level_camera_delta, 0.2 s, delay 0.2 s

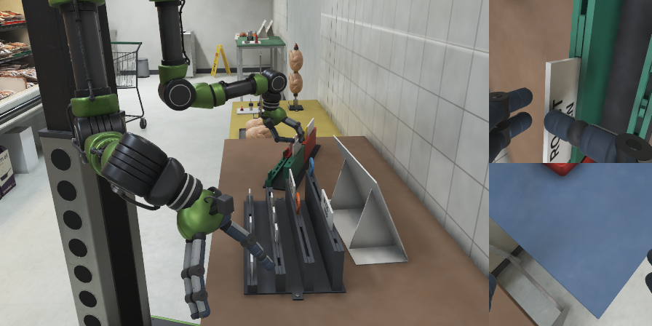R -24 408 537, 42 81 -40, -69 0 -72, 126, tips 0 -75 146, 12 74 147, -12 74 147. L 156 503 1458, 52 83 -17, -78 55 29, 12, tips 0 -11 133, 12 -41 147, -12 -41 146. Base. Camera 622, -1 37 93, 100 2 0

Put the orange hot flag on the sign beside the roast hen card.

R500500500 L490469444500497500499t500500500i500500500m500500500 B500500500
